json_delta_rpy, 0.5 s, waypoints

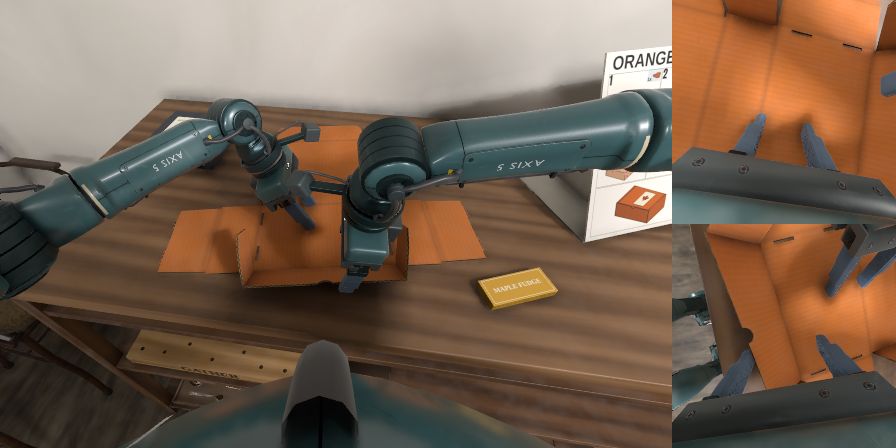R 404 -30 59, 20 17 -96, 98 -5 20, 86. L 540 34 18, 1 -45 -89, -100 -1 -1, 50. Base. Head -2 47. Camera 105 -3 446, 68 -2 -73, -3 -100 0

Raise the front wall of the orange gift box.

{"right": {"position": {"x": 50.1, "y": 3.3, "z": -20.0}, "rotation": {"roll": 0.9, "pitch": 15.5, "yaw": 2.7}}, "left": {"position": {"x": -2.3, "y": 0.8, "z": -23.9}, "rotation": {"roll": 1.6, "pitch": 0.1, "yaw": -0.4}, "grip": 0.46}, "base": {"forward": -0.5, "left": 0.4, "turn_left": 0.0}}
